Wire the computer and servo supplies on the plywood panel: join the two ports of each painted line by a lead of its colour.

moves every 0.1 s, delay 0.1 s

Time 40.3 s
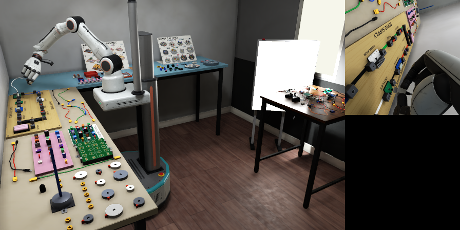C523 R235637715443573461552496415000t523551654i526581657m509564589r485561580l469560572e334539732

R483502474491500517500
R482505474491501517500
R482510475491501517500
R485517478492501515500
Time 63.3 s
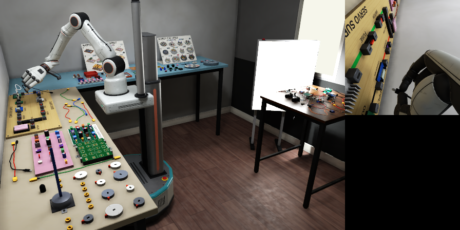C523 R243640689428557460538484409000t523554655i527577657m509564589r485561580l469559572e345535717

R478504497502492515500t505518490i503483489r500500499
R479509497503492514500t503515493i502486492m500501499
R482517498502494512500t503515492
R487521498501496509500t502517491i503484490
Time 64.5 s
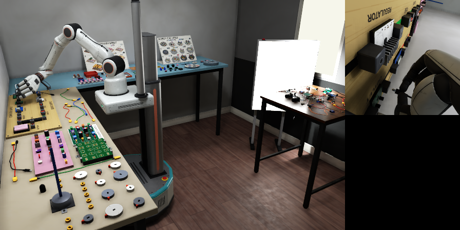C523 R232650687422540451553499415000t523554655i526577658m509565588r486562579l468559571e333549720

Rt502510495l501500501
hold
hold
hold
R502501499498500502500
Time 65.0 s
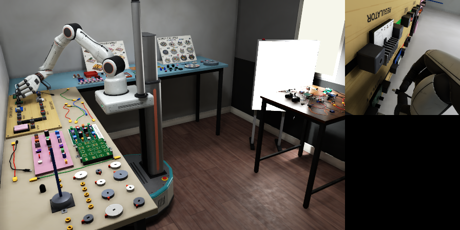C523 R232650687422539451553499415000t523554655i526577658m509565588r486562579l468559572e333549720

R502503498497501503500
R502504498497501502500t503511495i502490494
R501503499t503510496i502490495
R501504500
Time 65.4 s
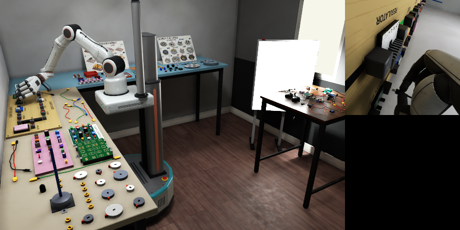C523 R232652686421536450552497415000t523554655i526577658m509565588r486562579l468559572e331551721

R501504500t502510495
hold
hold
Rt503512494i502489493r500499500
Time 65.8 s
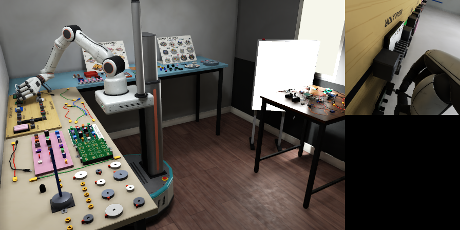C523 R232653686421536450552497415000t523554655i526577658m509565588r486562579l468559572e331552721

Rt503513493i502487492
hold
R501500500501500498500t503510495i502490494r500500499
R502501500503500496500
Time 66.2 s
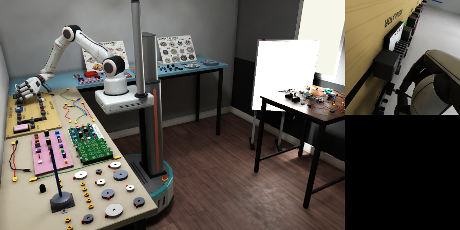C523 R232653686421537451552497415000t523554655i526577658m509565588r486561579l468559572e331552721

R502501500503500495500t503512494i502489493
R502500500503500495500t503513493i503487492
R502500500503499495500t503515492i503485491
R502500500503499495500t503517491i503484490
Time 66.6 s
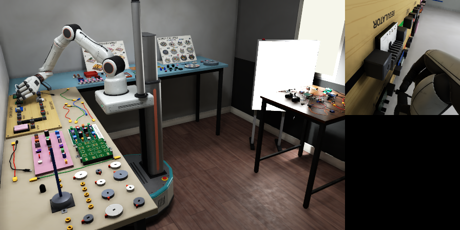C523 R232654686425545452552497415000t523554655i526577658m509565588r486561579l468559572e332550719

R503500501502500497500t504519490i504482489
R503500501i502481488
Rt505519490
Rt505517491i502482488
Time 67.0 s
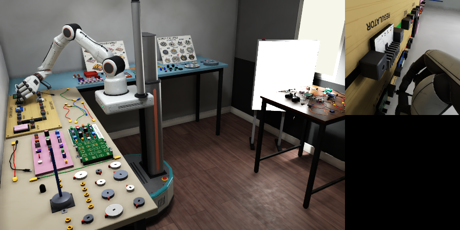C523 R232654687426548453552497415000t521555655i527578659m509565588r486561579l468559572e332550719

Rt505516492i503483489
R501500500t504514493i501484490
Rt505515492i500483489
R501502500t505517491i504482489
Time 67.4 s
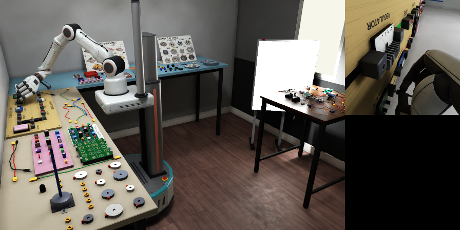C523 R232654687426548453552497415000t522555655i528578659m509565588r486561579l468559572e332550719

R501504501t505519490i502480487
R500505503
R500505501500500500500i504478485
R500504501
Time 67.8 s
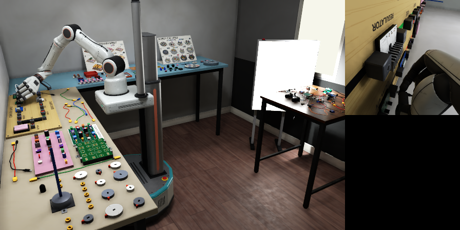C523 R232656687426548453552497415000t521555655i525580660m509565588r486561579l468559572e331551719

hold
R501503501
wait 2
R501501500t505517491i504480487m500499502r500500501l500500501
R501499499t504508495i502489492m500498507r500497504l502497503
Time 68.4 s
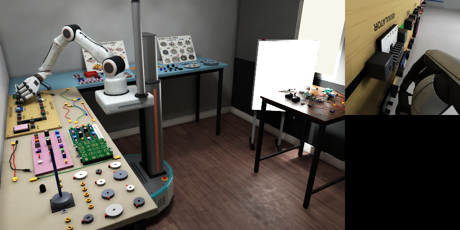C523 R232656687426548453552497415000t522556655i526579660m509564589r486561579l468559572e331551719

R500495498501500499500t503498499i500500496m499498514r500499507l502496507
R499492497503500497500t502493500i499505497m499500511r500498508l501497511
R498490497503500496500i500506498m500500508
R499491497503500495500t500502499i500498499m500500505r500498507
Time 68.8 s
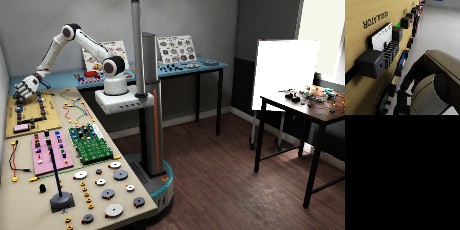C523 R232653686428552455552497415002t524550655i526584656m509563602r486558588l469555583e332549718

R500494498503500495500t501511496i501489496m500499500r500499503l501501499
R500494498503500495500t502518493i503483493m500500495r500500498l501501496
Rt502516493i503485493m500500495
Rt501513494i502488494m500500495r500500496l501501496
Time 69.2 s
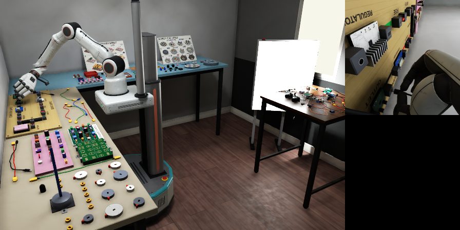C523 R231652685432559457552497414000t524554654i527580656m509562600r486558588l470556580e333547716

R501500500t502511495i502489494m500500496r500501496l501501497
R501501501t501507497i501492496m500500496r500501496l501501497
R501502501m500500496r500501496l500501497
R502504501t502509496i502491496m500500496r499501496l500501497
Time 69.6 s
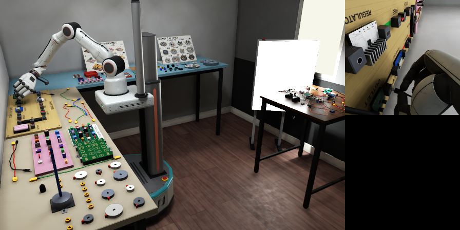C523 R231652686431559457552497414000t524554654i526579656m509562595r486558584l470558576e333547716

R502504500t502511494i502489494m500500496r499501496l500501497
R502504500t502513493i502487493m500501497r499501497l500501497
R502505500t503515493i502486492m500501497r500502498
R502505500t503517492i503484491m500502498
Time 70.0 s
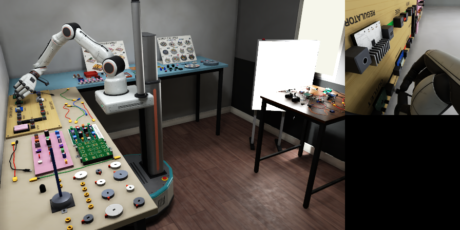C523 R231654686431558457552498414000t523555654i526579657m509563590r486560580l469559573e332548717

Rt504517491i504483490r500502499
hold
Rt504517491
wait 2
R503504500
R504504500
R505505500
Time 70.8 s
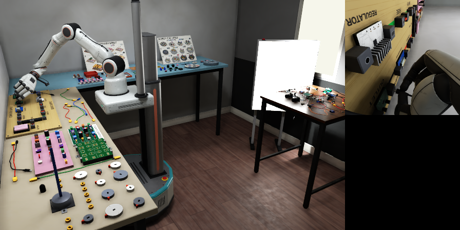C523 R231654686431558457552498414000t522555654i526579657m509564589r486561579l469559572e332548717

R505505501
hold
hold
hold
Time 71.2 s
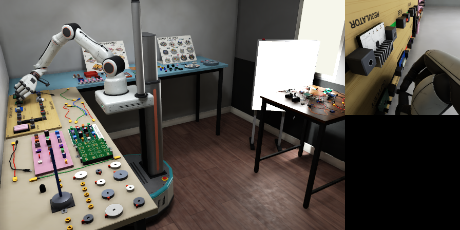C523 R231655686431558457552498414000t521555654i526579657m509564589r486561579l469559572e332549717

R504504500
hold
R504505501
R505506501
